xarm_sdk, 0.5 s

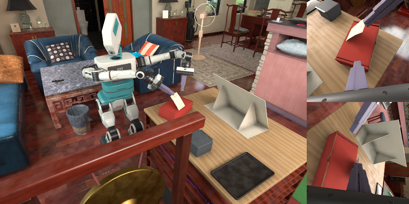R 644 194 1021, 43 70 -57, 61 24 76, 0. L 581 326 988, 42 -41 -81, -69 -73 1, 0. Base. Camera 1607 -477 1680, -75 40 -53, 48 88 0
right.set_servo_cartesian([643.5, 194.5, 1021.0, 126.7, -19.0, 134.8])
right.set_gripper_position(1)
left.set_servo_cartesian([580.9, 326.0, 987.6, 179.1, -35.8, -43.0])
left.set_gripper_position(0)
base.move(0.0, 0.0, 0.0)

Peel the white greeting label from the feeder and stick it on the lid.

right.set_servo_cartesian([625.2, 187.2, 995.1, 118.0, -15.0, 137.6])
right.set_gripper_position(0)
left.set_servo_cartesian([580.9, 326.2, 987.6, 179.1, -35.8, -42.9])
left.set_gripper_position(5)
base.move(0.1, 0.0, 0.0)
